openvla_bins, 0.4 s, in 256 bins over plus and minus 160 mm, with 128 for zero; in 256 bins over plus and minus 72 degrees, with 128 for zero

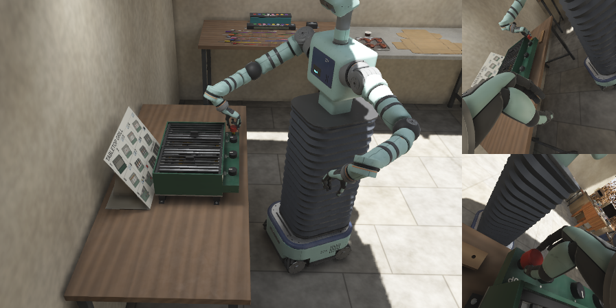R 12 -133 1920, 0 81 59, 96 16 -22, 16, tips 13 19 104, 13 59 105, 5 37 53. L 366 130 1377, -1 80 60, 64 46 -62, 26, tips 13 -20 105, 18 -58 105, 4 -59 105. Base. Camera 1176, 1 -81 -59

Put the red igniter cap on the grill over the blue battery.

129 134 131 125 128 128 4 128 128 128 128 128 128 128 128 128 128 128 128 128 128 128 82 128 128 128 128 128 128 128 128 128 128 128 128
